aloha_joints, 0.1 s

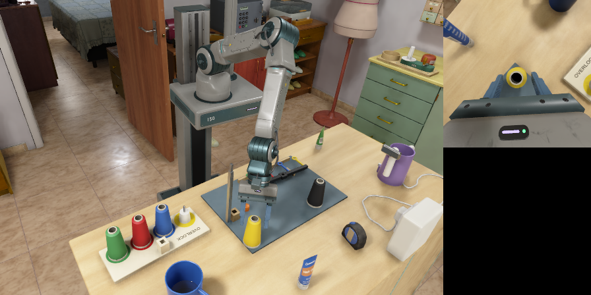R joints -11 58 -33 96 -119 -16 -23, 661 -171 90, 34 -25 -91, -61 -80 0, 61. Torso joints 599. Base. Camera 1194 -601 839, -71 41 -58, 48 88 3
[-0.194, 1.015, -0.582, 1.681, -2.074, -0.282, -0.397, 0.55, 0.599, 0.000, 0.000, 0.000]

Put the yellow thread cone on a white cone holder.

[-0.184, 1.022, -0.564, 1.681, -2.063, -0.266, -0.411, 0.55, 0.599, 0.000, 0.000, 0.000]
